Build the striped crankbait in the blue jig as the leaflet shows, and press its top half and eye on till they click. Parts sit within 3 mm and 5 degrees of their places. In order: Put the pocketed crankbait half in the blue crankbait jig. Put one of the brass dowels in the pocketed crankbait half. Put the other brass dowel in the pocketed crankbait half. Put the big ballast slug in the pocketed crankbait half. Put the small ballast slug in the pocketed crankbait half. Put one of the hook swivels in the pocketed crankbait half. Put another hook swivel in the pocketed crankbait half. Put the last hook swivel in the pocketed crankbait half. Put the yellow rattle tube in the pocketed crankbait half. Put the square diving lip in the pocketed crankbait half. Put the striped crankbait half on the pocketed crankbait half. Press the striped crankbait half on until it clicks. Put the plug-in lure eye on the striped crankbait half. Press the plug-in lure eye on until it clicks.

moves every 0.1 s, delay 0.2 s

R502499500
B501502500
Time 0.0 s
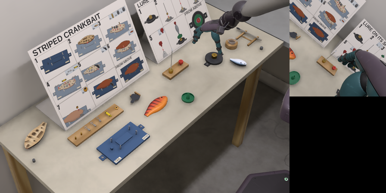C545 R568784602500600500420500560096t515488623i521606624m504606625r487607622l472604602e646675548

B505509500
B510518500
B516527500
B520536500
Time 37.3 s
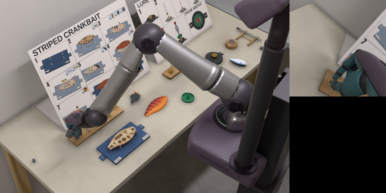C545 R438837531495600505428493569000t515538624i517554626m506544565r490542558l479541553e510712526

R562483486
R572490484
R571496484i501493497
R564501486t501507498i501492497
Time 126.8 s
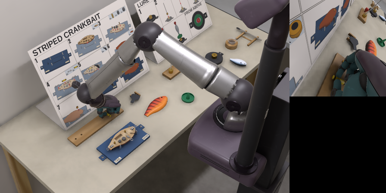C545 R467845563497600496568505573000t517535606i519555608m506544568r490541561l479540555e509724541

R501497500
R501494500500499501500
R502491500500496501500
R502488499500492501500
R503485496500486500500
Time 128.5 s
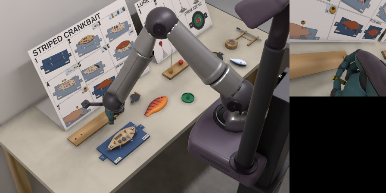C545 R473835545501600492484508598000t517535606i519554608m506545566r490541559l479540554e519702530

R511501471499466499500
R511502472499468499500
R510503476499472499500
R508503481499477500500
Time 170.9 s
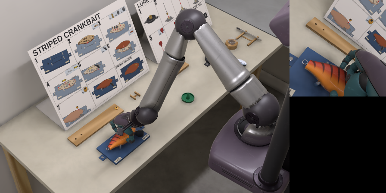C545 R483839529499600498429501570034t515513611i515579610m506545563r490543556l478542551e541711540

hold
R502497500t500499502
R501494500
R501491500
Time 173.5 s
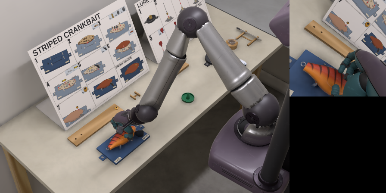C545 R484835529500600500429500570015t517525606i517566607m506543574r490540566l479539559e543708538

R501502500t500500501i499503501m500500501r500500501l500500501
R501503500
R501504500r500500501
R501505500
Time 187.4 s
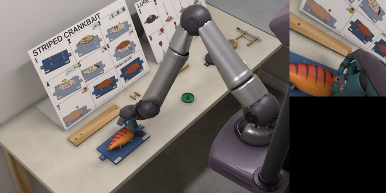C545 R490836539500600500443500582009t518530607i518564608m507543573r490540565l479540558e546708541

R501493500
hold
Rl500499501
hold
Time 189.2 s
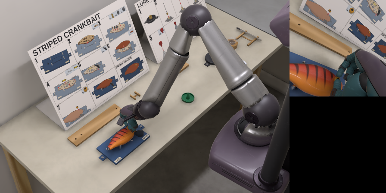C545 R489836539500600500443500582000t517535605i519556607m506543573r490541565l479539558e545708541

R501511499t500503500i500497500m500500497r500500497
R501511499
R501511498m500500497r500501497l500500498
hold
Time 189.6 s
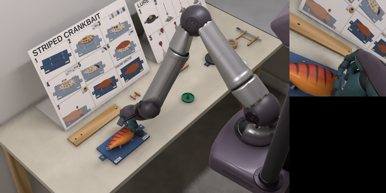C545 R489836539499600500443500582000t517536604i519556606m506544569r490541561l479540555e545709541

hold
hold
R502505498t501501502i500497501m500501500r499501500
R502500498t501498502i500502501m500500502r499500503l500500502
R502494498t501493504i499507502m500498504r500499504l500500503
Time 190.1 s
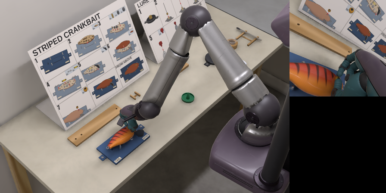C545 R489837539499600500443499582000t517536603i519557606m507544566r490541558l479540553e545709541

R501489498t500492503i498509502m500500507l500499503
R501482499t500493503r500498504l500500502
R502478499t500497500r500499503l500500502
R502479500i500501500r500500502e511485496
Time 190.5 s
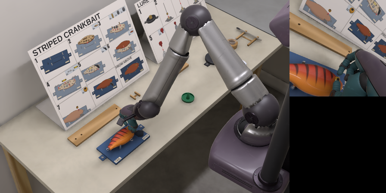C545 R489835538500600499443501582009t518529607i518564608m507543572r490540562l478540556e546706540

R501482500t500501499r500501502l500500502e510488497
R501488501
R501493500
Rl501499501
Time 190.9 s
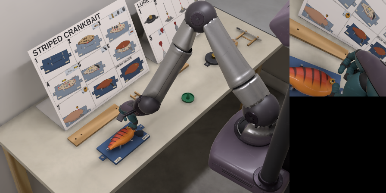C545 R489829538500600500443500582012t518528606i517566608m507544574r490540565l478540559e550702539

hold
hold
R504489499t499494500i499506500
R506477498t498484505i498517506
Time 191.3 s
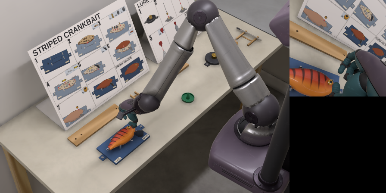C545 R489828538500600500443500582011t517529606i517566608m507544574r490540566l479539560e550701538

R510459497t497485507m500500501
R512448495t498489505
R513444495t498495503
R512449495t499498501
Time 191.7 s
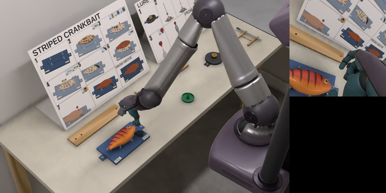C545 R492818538500600500443500582035t515513612i515582614m507544574r490540566l479539560e557693534

R510459496t500499501
R507470498t501500500
R505480498
R504487499
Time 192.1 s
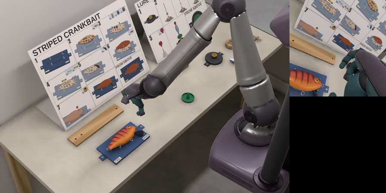C545 R495804536500600500443500582038t515511614i515583614m507544575r490540566l479539560e568684526

R503492499
hold
hold
hold
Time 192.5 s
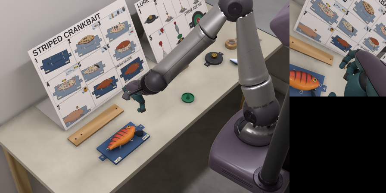C545 R495800536500600499443500582038t515511613i515583614m507544575r490540566l479539560e571682524

hold
hold
hold
hold
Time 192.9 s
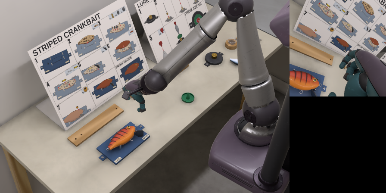C545 R495800536500600500443500582038t515511613i515583614m507544575r490540566l479539560e571682524

hold
hold
hold
hold
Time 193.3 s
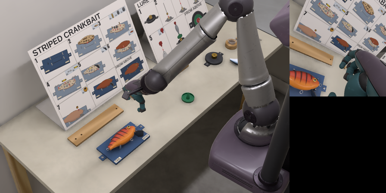C545 R495800536500600500443500582038t515511613i515583614m507544575r490540566l479539560e571682524

done
